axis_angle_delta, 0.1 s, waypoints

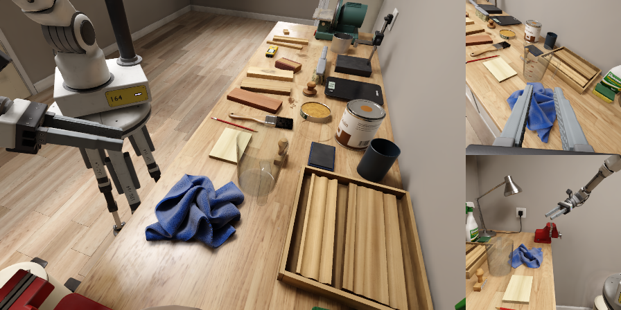R 508 51 237, 13 89 -43, 98 -7 16, 32. Camera 876 85 508, -64 33 -69, 43 90 3

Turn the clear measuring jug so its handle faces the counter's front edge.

position: 2.5 6.7 -1.6; rotation: -0.91 0.27 -0.30 14.6
